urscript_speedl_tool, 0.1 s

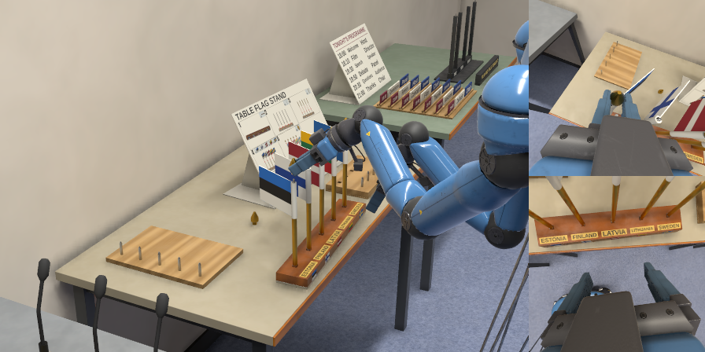R 300 911 1931, -33 90 28, 38 -15 91, 94. L 76 786 1843, -76 63 18, 25 3 97, 23. Base. Camera 1865, 0 40 92, 100 1 0

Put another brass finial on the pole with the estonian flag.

speedl(in_tool([0.000, 0.000, 0.000, 0.00, 0.00, 0.00]), a=5) # right
rq_move(0) # right
speedl(in_tool([-0.012, -0.019, 0.007, 0.00, 0.00, 0.00]), a=5) # left
rq_move(255) # left
set_base([0.000, 0.000, 0.00])
